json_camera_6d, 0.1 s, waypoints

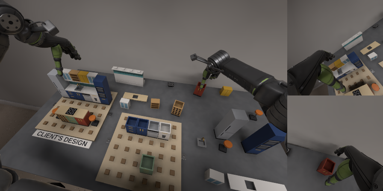R 349 -83 724, -1 68 73, 53 -62 58, 94, tips 15 -8 124, 24 102 125, 7 101 125, -10 40 66, -21 39 60. L -296 -124 501, 0 69 73, -19 71 -67, 96, tips 15 12 123, 21 -106 124, 4 -106 125, -13 -107 122, -28 -104 102. Base. Head 12 47. Camera 579, 0 -68 -73
{"right": {"position": [0.349, -0.083, 0.724], "rotation": [-0.846, -0.395, 0.359, 0.533, -0.619, 0.576], "gripper": 0.094, "thumb": [0.015, -0.008, 0.124], "index": [0.024, 0.102, 0.125], "middle": [0.007, 0.101, 0.125], "ring": [-0.010, 0.040, 0.066], "little": [-0.021, 0.039, 0.060]}, "left": {"position": [-0.296, -0.124, 0.501], "rotation": [0.981, 0.140, -0.135, -0.195, 0.712, -0.674], "gripper": 0.096, "thumb": [0.015, 0.012, 0.123], "index": [0.021, -0.106, 0.124], "middle": [0.004, -0.106, 0.125], "ring": [-0.013, -0.107, 0.122], "little": [-0.028, -0.104, 0.102]}, "base": [0.000, 0.000, 0.000], "head": [0.210, 0.821]}

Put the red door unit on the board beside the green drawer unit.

{"right": {"position": [0.349, -0.083, 0.724], "rotation": [-0.845, -0.395, 0.360, 0.534, -0.620, 0.575], "gripper": 0.087, "thumb": [0.015, -0.002, 0.124], "index": [0.024, 0.096, 0.125], "middle": [0.007, 0.095, 0.125], "ring": [-0.010, 0.041, 0.065], "little": [-0.021, 0.039, 0.059]}, "left": {"position": [-0.296, -0.124, 0.500], "rotation": [0.981, 0.141, -0.135, -0.195, 0.712, -0.674], "gripper": 0.096, "thumb": [0.015, 0.012, 0.123], "index": [0.021, -0.106, 0.124], "middle": [0.004, -0.106, 0.125], "ring": [-0.013, -0.107, 0.122], "little": [-0.028, -0.104, 0.102]}, "base": [0.000, 0.000, 0.000], "head": [0.204, 0.820]}
